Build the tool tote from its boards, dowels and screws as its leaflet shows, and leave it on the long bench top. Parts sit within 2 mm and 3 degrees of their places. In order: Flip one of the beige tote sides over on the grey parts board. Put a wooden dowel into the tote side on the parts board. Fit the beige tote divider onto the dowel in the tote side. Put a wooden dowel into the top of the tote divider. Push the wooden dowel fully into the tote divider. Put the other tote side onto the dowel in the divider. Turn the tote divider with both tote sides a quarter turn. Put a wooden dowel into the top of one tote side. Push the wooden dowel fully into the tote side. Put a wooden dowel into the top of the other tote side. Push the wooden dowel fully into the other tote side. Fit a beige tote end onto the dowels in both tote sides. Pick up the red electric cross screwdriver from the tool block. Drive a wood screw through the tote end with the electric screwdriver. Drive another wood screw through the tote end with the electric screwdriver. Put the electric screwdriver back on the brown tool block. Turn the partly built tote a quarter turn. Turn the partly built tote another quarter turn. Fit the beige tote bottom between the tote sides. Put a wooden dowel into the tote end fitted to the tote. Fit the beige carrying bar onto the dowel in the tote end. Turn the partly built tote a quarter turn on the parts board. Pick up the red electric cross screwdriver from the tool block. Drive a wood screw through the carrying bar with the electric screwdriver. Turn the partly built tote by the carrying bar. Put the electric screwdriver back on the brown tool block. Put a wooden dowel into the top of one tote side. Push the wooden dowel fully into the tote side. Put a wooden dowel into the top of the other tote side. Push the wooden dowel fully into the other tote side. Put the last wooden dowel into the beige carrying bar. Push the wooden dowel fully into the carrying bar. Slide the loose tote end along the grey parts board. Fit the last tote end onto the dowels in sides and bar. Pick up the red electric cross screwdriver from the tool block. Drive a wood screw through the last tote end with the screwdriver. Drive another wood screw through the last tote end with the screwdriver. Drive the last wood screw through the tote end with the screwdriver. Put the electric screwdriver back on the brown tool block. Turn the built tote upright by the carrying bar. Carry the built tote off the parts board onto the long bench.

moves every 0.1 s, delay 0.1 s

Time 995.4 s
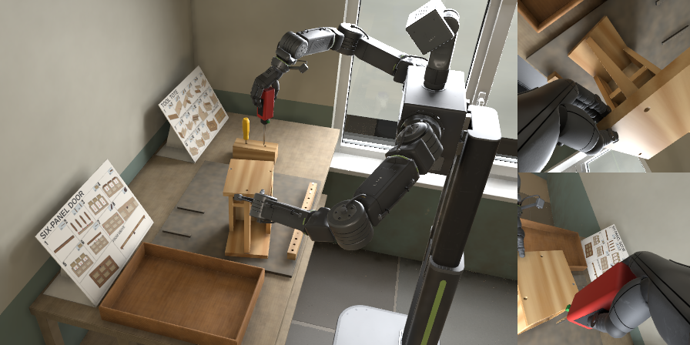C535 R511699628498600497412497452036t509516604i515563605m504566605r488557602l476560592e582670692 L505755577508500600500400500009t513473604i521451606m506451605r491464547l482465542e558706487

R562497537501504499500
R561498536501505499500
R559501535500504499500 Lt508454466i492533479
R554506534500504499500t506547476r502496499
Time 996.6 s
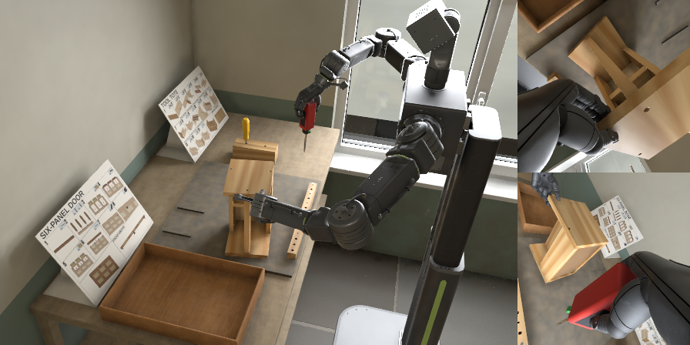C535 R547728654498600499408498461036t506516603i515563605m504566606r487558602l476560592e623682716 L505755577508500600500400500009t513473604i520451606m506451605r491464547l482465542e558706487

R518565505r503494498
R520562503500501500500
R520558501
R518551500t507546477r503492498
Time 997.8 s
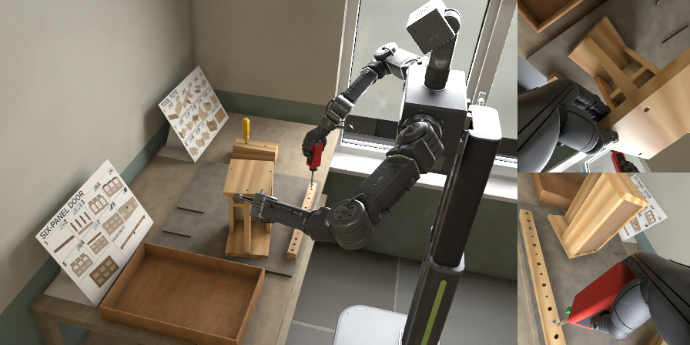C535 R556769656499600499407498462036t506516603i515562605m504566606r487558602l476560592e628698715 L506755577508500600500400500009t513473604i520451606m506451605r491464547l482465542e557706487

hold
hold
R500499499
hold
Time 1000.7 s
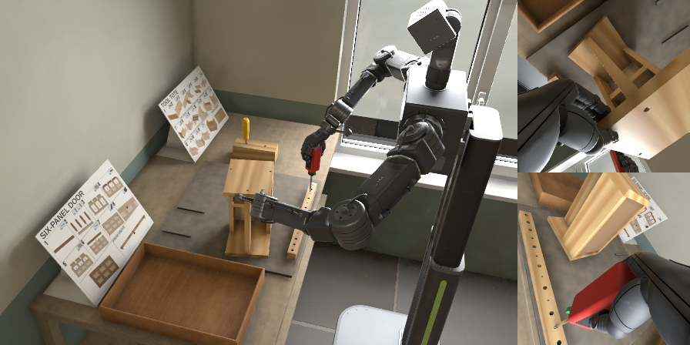C535 R555773655497600495407495462036t507515603i515562605m504566605r488557602l476560592e627700714 L506755577508500600500400500009t513473604i520451606m506451605r491464547l482465542e557706487

hold
hold
R502504501
R502502501
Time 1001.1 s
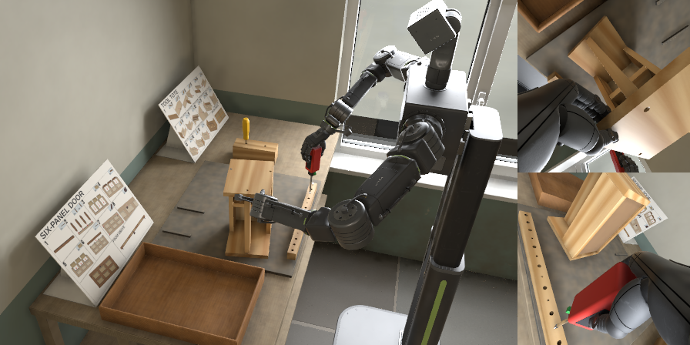C535 R555773655497600495407495462036t507515603i515562605m504566605r487557602l476560592e627700714 L506755577508500600500400500009t513473604i520451606m506451605r491464547l482465542e557706487

R502499501
R502494501r502497499
R502487500r502500500
R502480500e501489502
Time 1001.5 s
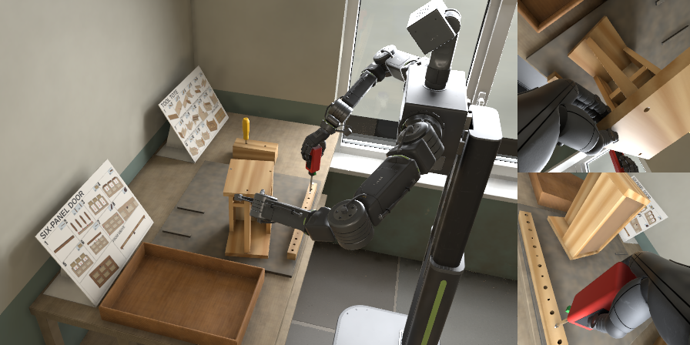C535 R555773655497600495407496463036t509515604i515562605m504565605r488556602l476560592e628700714 L506755577508500600500400500009t513473604i520451606m506451605r491464547l482465542e557706487

R502476499e502487503
R502477500e501487502
R501480500
R501485500
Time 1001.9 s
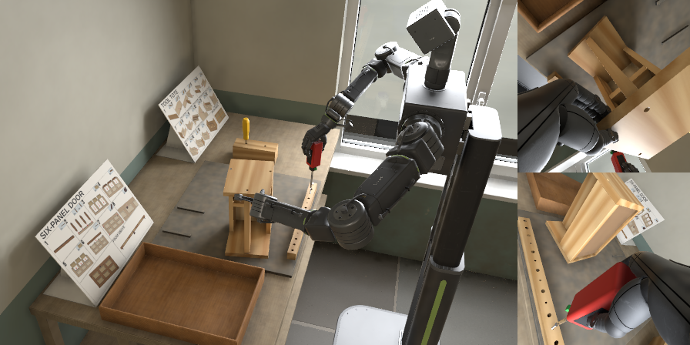C535 R555767655498600495407496463036t510515604i515562605m504565605r488556602l476560592e629696715 L506755577508500600500400500009t513473604i520451606m506451605r491464547l482465542e558706487

Rt507547476r502501500
hold
hold
Rt507547476r502499500
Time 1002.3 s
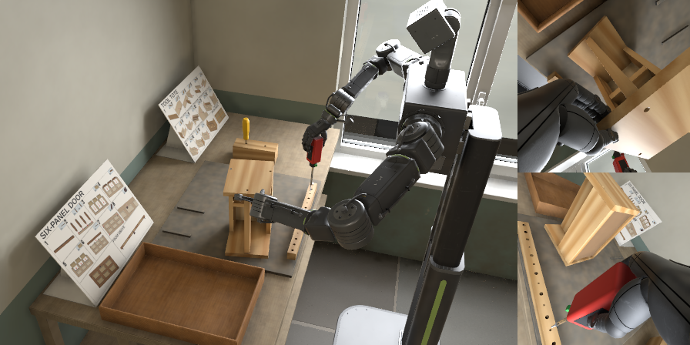C535 R555762655498600494407496463036t509515604i515562605m504565605r488556602l476560592e629695716 L506755577508500600500400500009t513473604i520451606m506451605r491464547l482465542e557706487

hold
R501497500
R499492500r502500500
R496484501
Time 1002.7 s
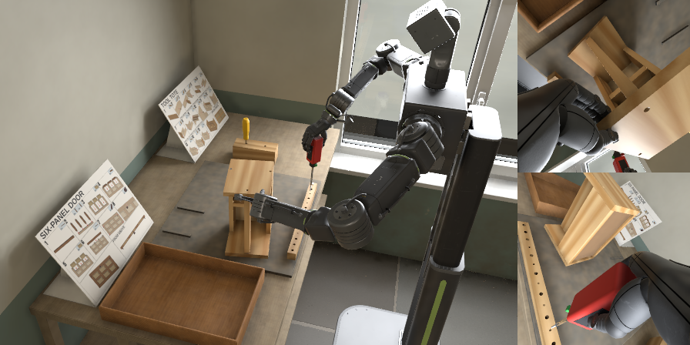C535 R555762655498600494407496463036t509515604i515562605m504565605r488556602l476560592e629694716 L506755577508500600500400500009t513473604i520451606m506451605r491464547l482465542e557706487

R491471501
R486459502
R484448501500499500500
R484441500
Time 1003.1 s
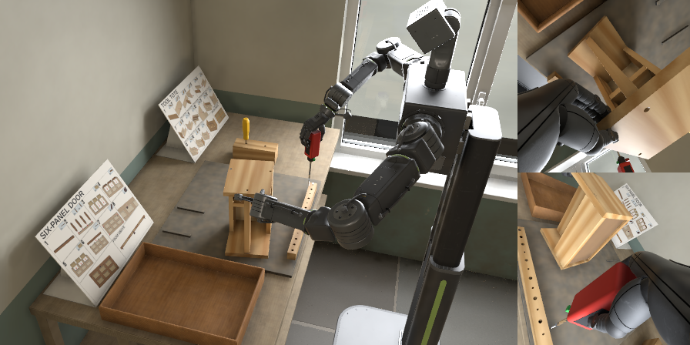C535 R552754655497600494407496463036t509515604i515562605m504565605r488556602l476560592e629692716 L506755577508500600500400500009t513473604i520451606m506451605r491464547l482465542e557706487

R487436498
R490435497
R494434495
R498434493500499500500t506547476e491476498
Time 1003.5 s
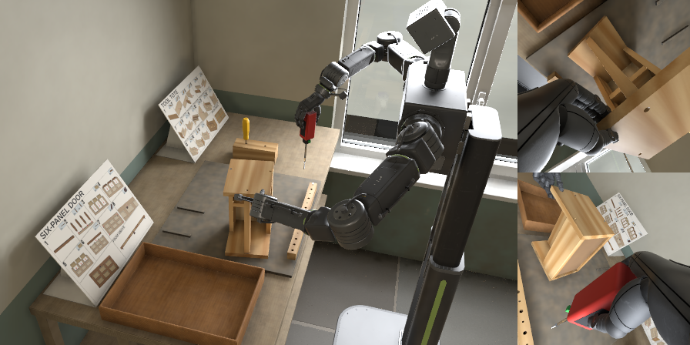C535 R547734655498600494408496462036t508515604i515562605m504565605r488556602l476560592e626685716 L506755577508500600500400500009t513473604i520451606m506451605r491464547l482465542e558706487

R503434491
R506435490
R508436488500499500500t508547477r502497499
R508439486
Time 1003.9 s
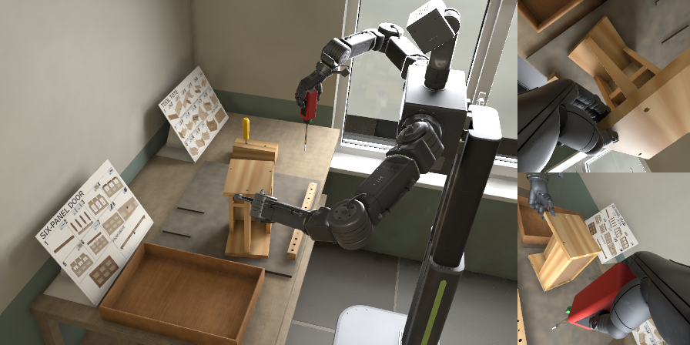C535 R547711652498600494408496461036t507515603i515562605m504566606r487557602l476560592e624677716 L506755577508500600500400500009t513473604i520451606m506451605r491464547l482465542e558706487

R502448481500498501500
R493460474500497501500e471477488
R481475464500496500500
R471486457500496500500
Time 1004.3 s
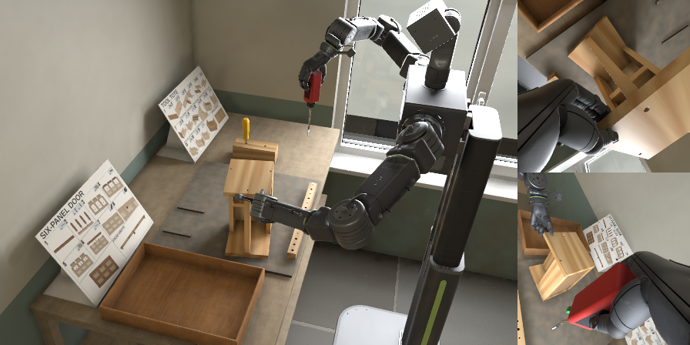C535 R548695648498600495408496460036t507515603i515562605m504565606r487557602l476560592e618670713 L506755577508500600500400500009t513473604i520451606m506451605r491464547l482465542e557706487

R464494452500495500500
R460497450500494501500
R460499449500494501500e447492463
R460500450500494501500e450493459
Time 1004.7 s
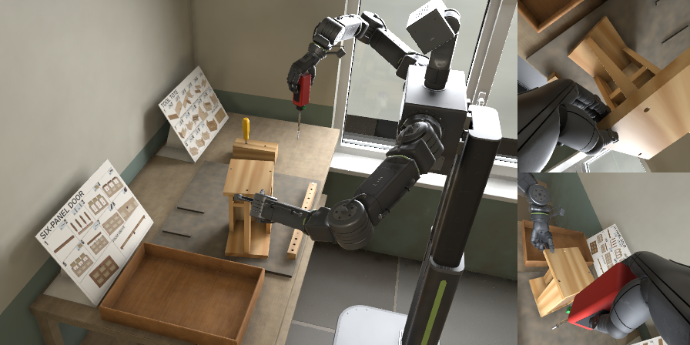C535 R536690631499600495411497454036t507515603i515562605m504565606r487557602l476560592e599664704 L505755577508500600500400500009t513473604i520451606m506451605r491464547l482465542e558706487

R461504451499495501500e455496458
R463509454499495501500
R468517461499496501500
R475522469500497501500
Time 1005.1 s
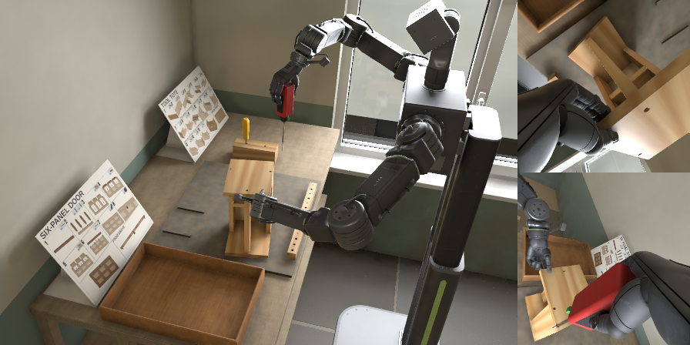C535 R521691614499600495415497448036t507515603i515562605m504565606r487557602l476560592e583662690 L505755577508500600500400500009t513473604i520451606m506451605r491464547l482465542e558706487

R484525480500498501500r503496499
R492524489
R497519497
R500512500
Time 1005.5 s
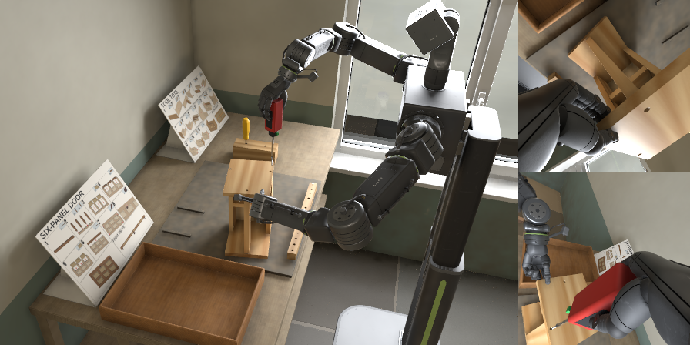C535 R514699605500600495416497445036t507515603i515562605m504565606r488557602l476560592e576666682 L505755577508500600500400500009t513473604i520451606m506451605r491464547l482465542e558706487

R502506501
hold
hold
hold
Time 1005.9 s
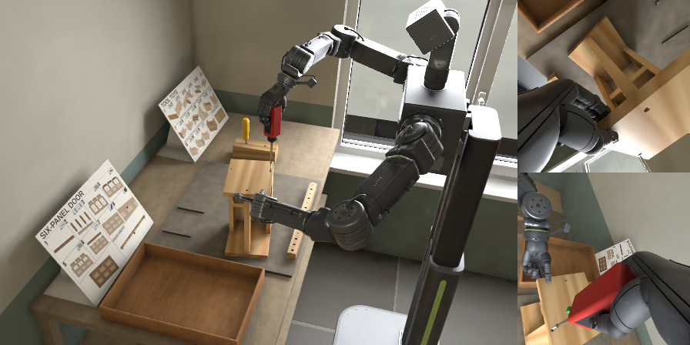C535 R513703604499600495416496445036t507515603i515562605m504565606r488557602l476560592e575668682 L505755577508500600500400500009t513473604i520451606m506451605r491464547l482465542e558706487

hold
hold
hold
R503498502
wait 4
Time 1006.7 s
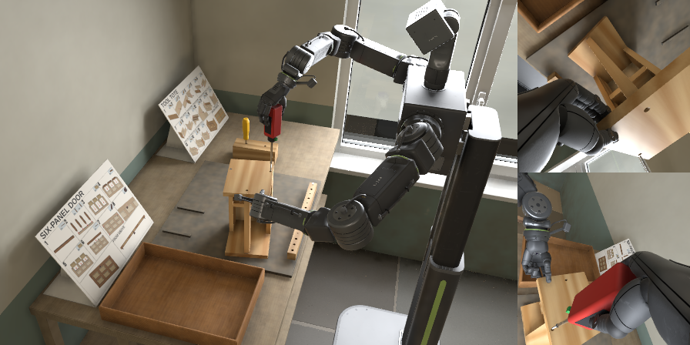C535 R514703605499600495416496445036t507515603i515562605m504565606r488557602l476560592e575668683 L505755577508500600500400500009t513473604i520451606m506451605r491464547l482465542e558706487

R502498502
R502498503499500500500
R502499504
R501500504
R501502504
R501504503
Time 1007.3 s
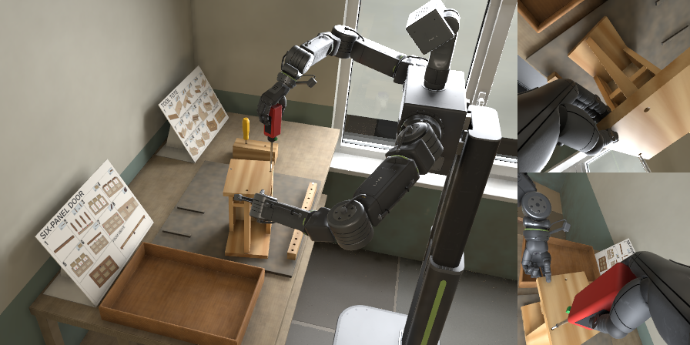C535 R513703606499600494416496445036t507515603i515562605m504565606r488557602l476560592e576669683 L505755577508500600500400500009t513473604i520451606m506451605r491464547l482465542e558706487

R502505502
R503506501499500500500
R503505501
R502504501
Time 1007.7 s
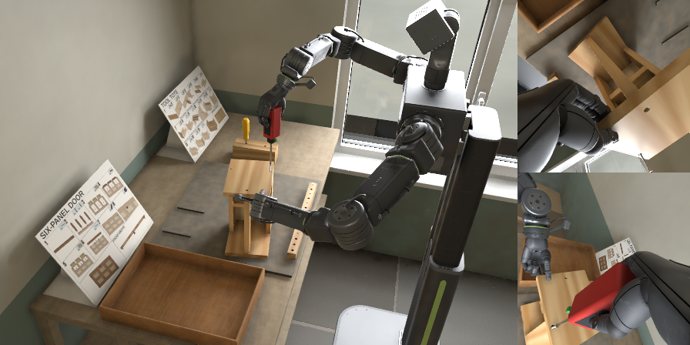C535 R513705606499600494416496445036t507515603i515562605m504565606r488557602l476560592e576670684 L505755577508500600500400500009t513473604i520451606m506451605r491464547l482465542e558706487

hold
hold
hold
R503499501
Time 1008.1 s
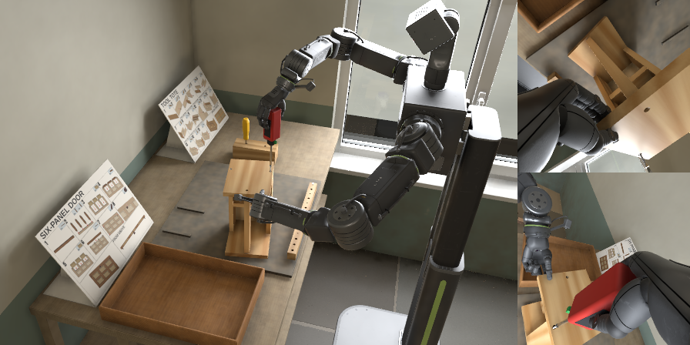C535 R513707606499600493416496445036t507515603i515562605m504565606r488557602l476560592e576671684 L505755577508500600500400500009t513473604i520451606m506451605r491464547l482465542e558706487

R503500501
R503502501
R502503500e499498498
R502503500501500501500e500499500
R502502500e499498498
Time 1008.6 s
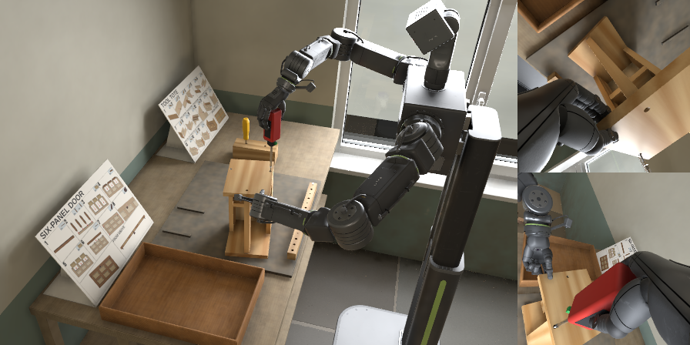C535 R513708606499600493416496445036t507515603i515562605m504565606r488557602l476560592e576671684 L505755577508500600500400500009t513473604i520451606m506451605r491464547l482465542e558706487

hold
hold
hold
hold
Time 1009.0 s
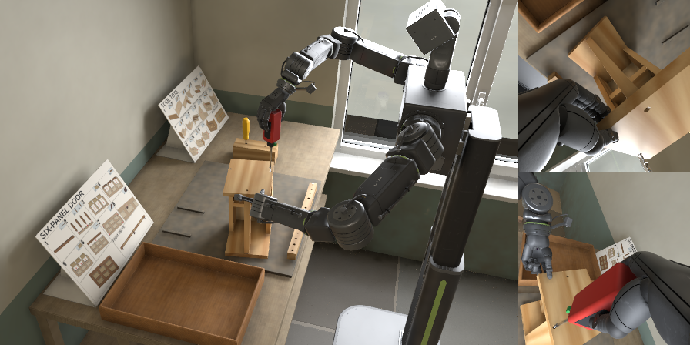C535 R513708606498600494416495445036t507515603i515562605m504565606r488557602l476560592e576671684 L506755577508500600500400500009t513473604i520451606m506451605r491464547l482465542e558706487

R502502501
R502505501
R502508501
R502510501
R502512502500500499500t510547477r502495499
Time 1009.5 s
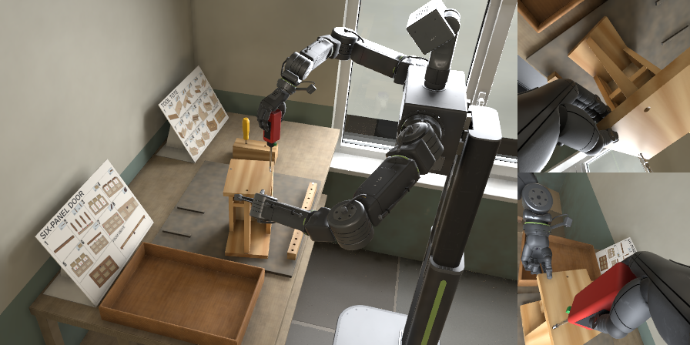C535 R513708606498600494416495445036t507515603i515562605m504565605r488557602l476560592e576671684 L506755577508500600500400500009t513473604i520451606m506451605r491464547l482465542e558706487

R502513502t511547476
R501513502
hold
R501513502r502497499
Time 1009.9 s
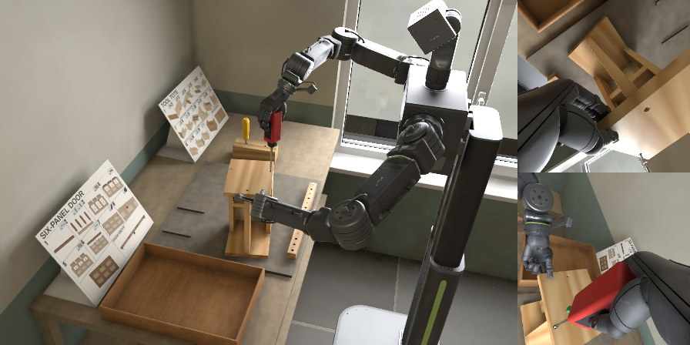C535 R514709606498600494417495445036t508515603i515562605m504565605r488557601l476560592e576671684 L506755577508500600501400500009t513473604i520451606m506451605r491464547l482465542e557706487

R501514501
hold
Rr502495499
hold
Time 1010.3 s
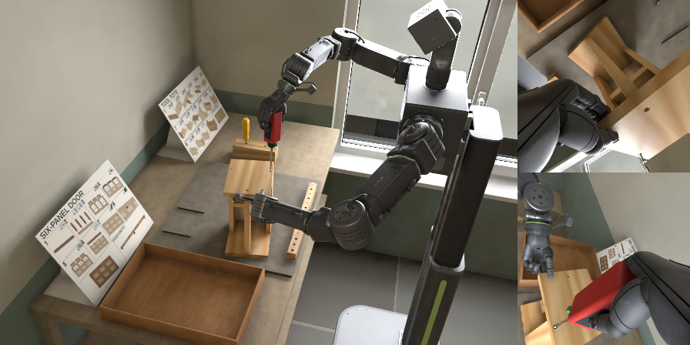C535 R514709606498600494417495445036t508515603i515562605m504565605r488557601l476560592e576672684 L506755577508500600501400500009t513473604i520451606m506451605r491464547l482465542e557706487

R501513502
R501513502
R501513502
hold
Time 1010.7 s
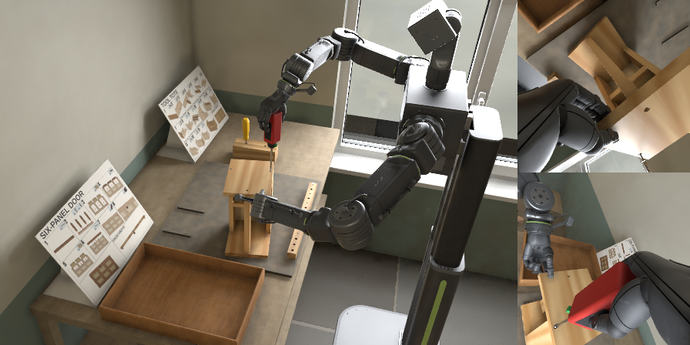C535 R514709606498600494417495445036t508515603i515562605m504565605r488557601l476560592e576672684 L506755577508500600501400500009t513473604i520451606m506451605r491464547l482465542e557706487

R501513502
R501513502
R501513502
R501513502 Lt508455467i492533478m497525482
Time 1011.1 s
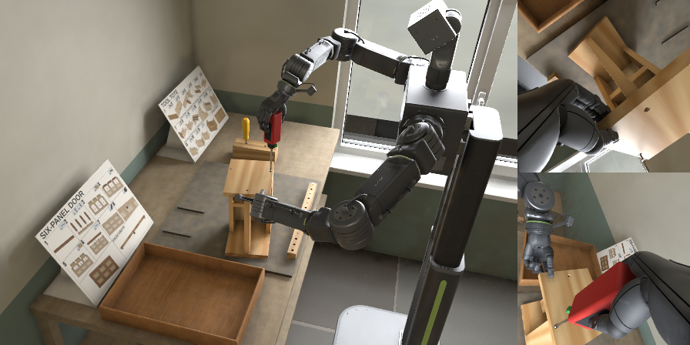C535 R514710606498600494417495445036t507515603i515562605m504565605r488557601l476560592e576672684 L506755577508500600501400500009t513473604i520451606m506451605r491464547l482465542e557706487

R501513502
R501513502
R501513502
R501513502
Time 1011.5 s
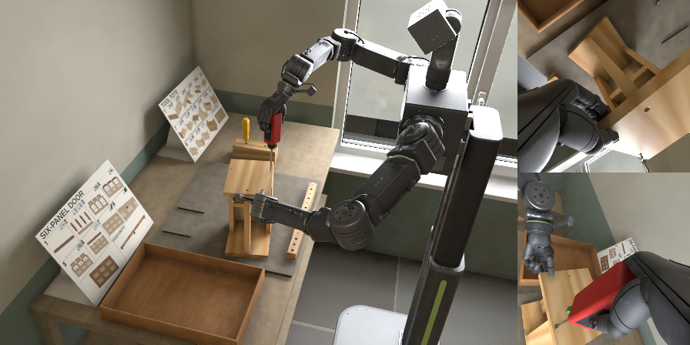C535 R514710606498600494417495444036t507515603i515562605m504565605r488557601l476560592e576672684 L506755577508500600500400500009t514473604i521451606m506451605r491464547l482465542e557706487

R501514502
hold
hold
hold
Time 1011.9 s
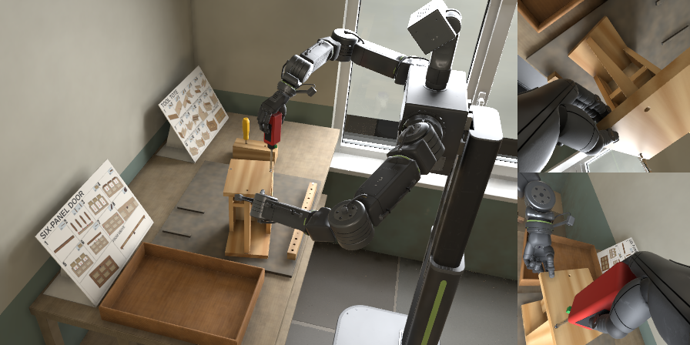C535 R514711606498600493417495444036t507515603i515562605m504565605r488557601l476560592e576672684 L506755577508500600500400500009t514473604i521451606m506451605r491464547l482465542e557706487

R501513502
R501513502
R501513502
R501514502
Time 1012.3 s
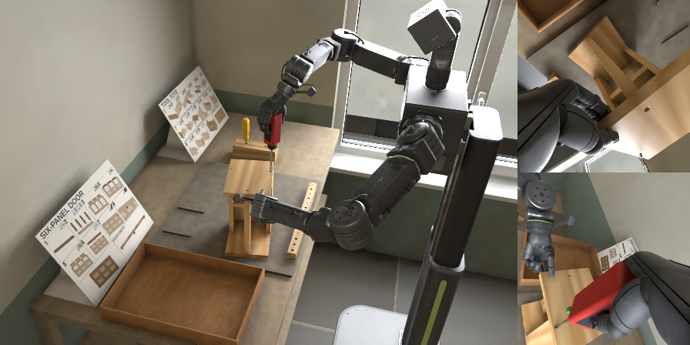C535 R514711606498600493417495444036t507515603i515562605m504565605r488557601l476560592e576673684 L506755577508500600500400500009t514473604i521451606m506451605r491464547l482465542e557706487

hold
hold
hold
R500513502
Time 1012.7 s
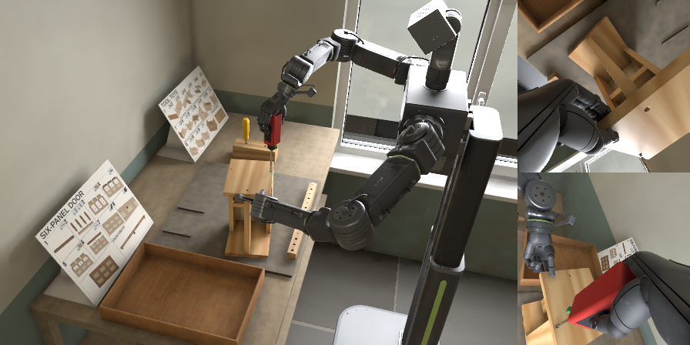C535 R514711606498600493417495444036t507515603i515562605m504565605r488557601l476560592e576673684 L506755577508500600500400500009t514473604i521451606m506451605r491464547l482465542e557706487

R500514502
hold
hold
R501513502
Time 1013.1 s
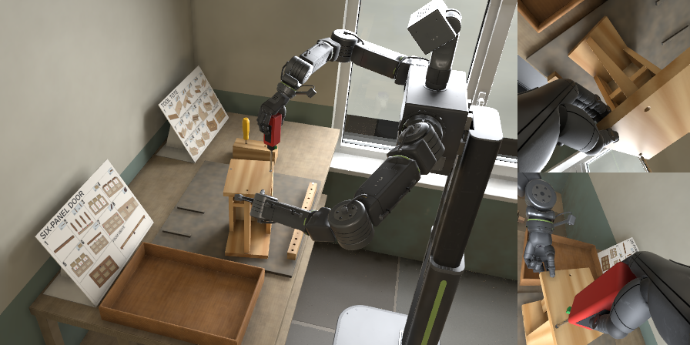C535 R513712606498600493417495444036t507515603i515562605m504565605r488557601l476560592e576673684 L506755577508500600500400500009t514473604i521451606m506451605r491464547l482465542e557706487

R501513502
R501514502
hold
hold
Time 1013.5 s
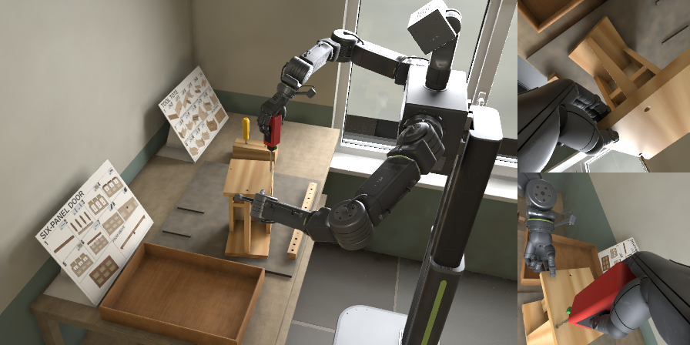C535 R514712605498600493417495444036t506515603i515562605m504565605r488557602l476560592e576673684 L506755577508500600500400500009t514473604i521451606m506451605r491464547l482465542e557706487

hold
R501514502
hold
hold
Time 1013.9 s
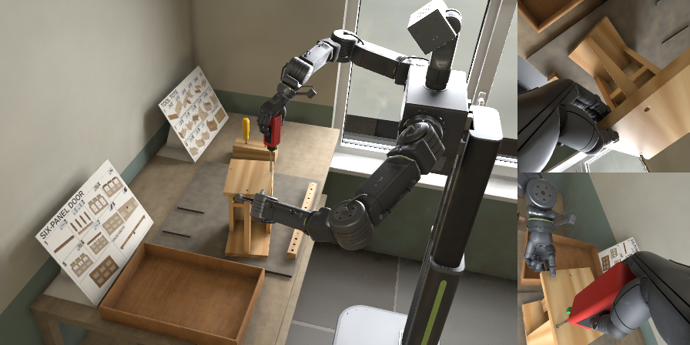C535 R514712605498600493417495444036t506515603i515562605m504565605r488557602l476560592e576673684 L506755577508500600500400500009t514473604i521451606m506451605r491464547l482465542e557706487

hold
R501514503
hold
hold
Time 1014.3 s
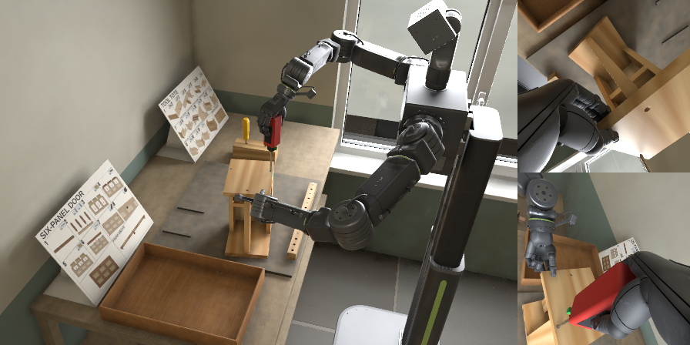C535 R514713605498600493418495444036t505515603i515562605m504566605r488557602l476560592e576674684 L506755577508500600500400500009t514473604i521451606m506451605r491464547l482465542e557706487

hold
R500502502500501500500
R500503503501502499500
R500496503
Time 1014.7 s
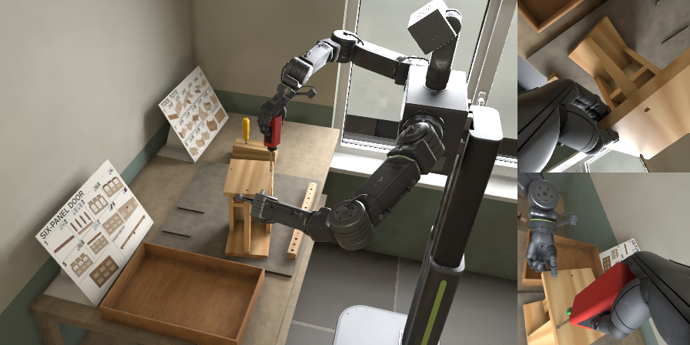C535 R514712605499600493418495443036t505515603i515562605m504566605r488557602l476560592e576674684 L506755577508500600500400500009t514473604i521451606m506451605r491464547l482465542e557706487

R502487504501503500500
R507476508500503500500r502496499
R514467515500503501500t509547476m500482494r502500500
R522467527500503500500
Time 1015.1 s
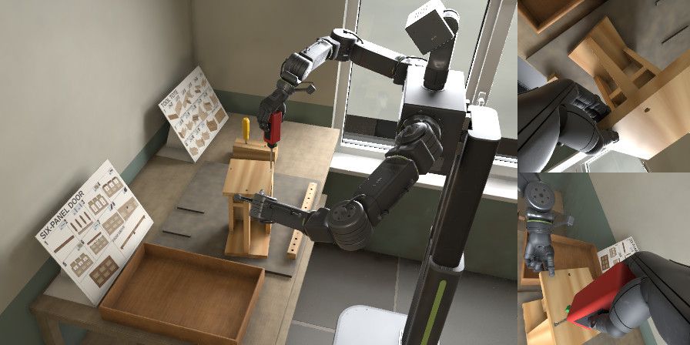C535 R514708607499600494417496445036t509515604i515562605m504565605r488556602l476560592e576672685 L505755577508500600500400500009t514473604i521451606m506451605r491464547l482465542e558706487

R529472537500504500500e528488530
R535481546500504500500e536492536
R538488551500504500500t507547476
R540494553500504500500
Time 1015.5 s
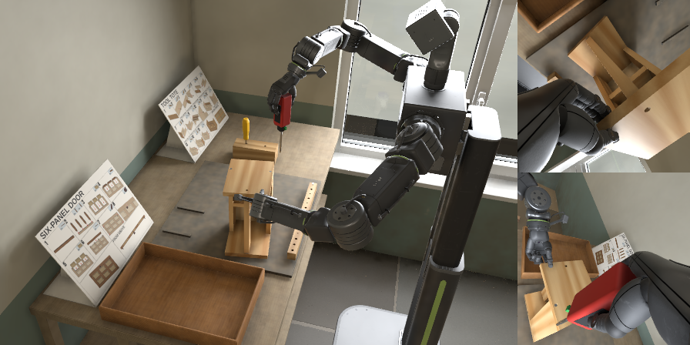C535 R523700619498600494414495449036t509515604i515562605m503565605r488556602l476560592e585668694 L505755577508500600500400500009t514473604i521451606m506451605r491464547l482465542e558706487

R541497554501505499500
R541498554501505499500
R541498554501505499500t507547477r502498500
R541498554500504499500e562508527
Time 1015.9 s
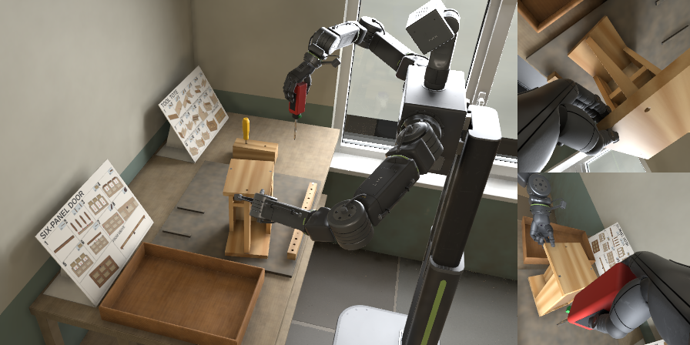C535 R535699635498600494412495453036t507515603i515562605m503565605r487557602l476560592e602670707 L506755577508500600500400500009t514473604i521451606m506451605r491464547l482465542e558706487

R540500554500504499500
R537505551500504499500t507547477r502499500
R531513546501504499500
R521526538501503499500
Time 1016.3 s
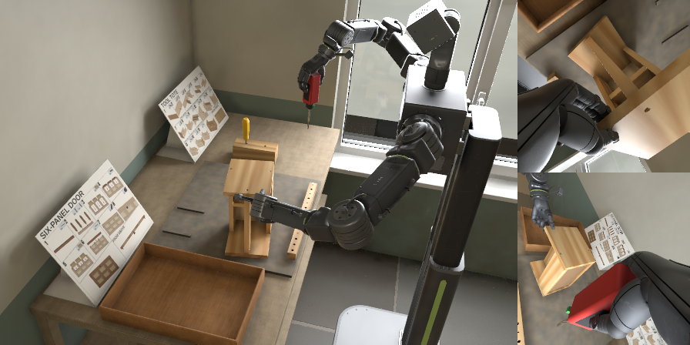C535 R548699653498600494409495458036t507515603i515562605m503565605r487557602l476560592e624673715 L506755577508500600500400500009t514473604i521451606m506451605r491464547l482465542e558706487

R512539530
R505550523
R502558517500501500500
R504561513
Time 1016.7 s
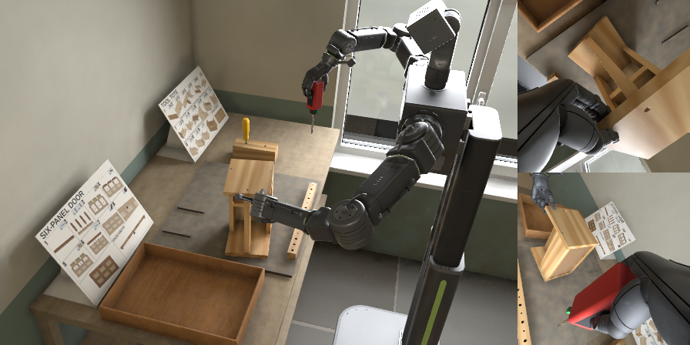C535 R553713666499600494408496460036t506515603i515562605m503566605r487557602l476560592e637679717 L506755577508500600500400500009t514473604i521452606m506451605r491464547l482465542e557706487

R507563509500501500500t507546477r503497499
R511563507
R513563505501501500500
R514562504t507546477r503495499
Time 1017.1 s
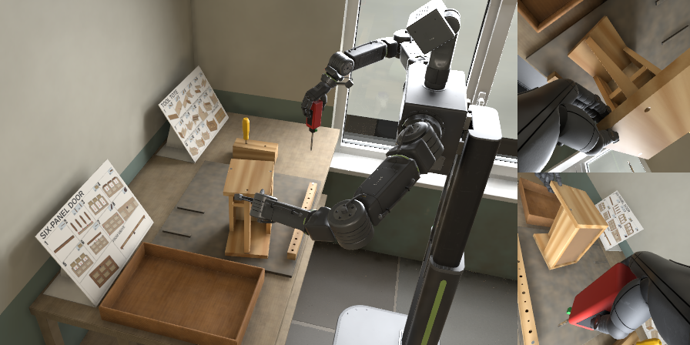C535 R555736669499600494408497461036t505516603i515562605m503566605r487558602l476560592e642684717 L506755577508500600500400500009t514473604i521452606m506451605r491464547l482465542e557706487

R515561502
R514556501500501500500
R512550500e494509500
R508540500
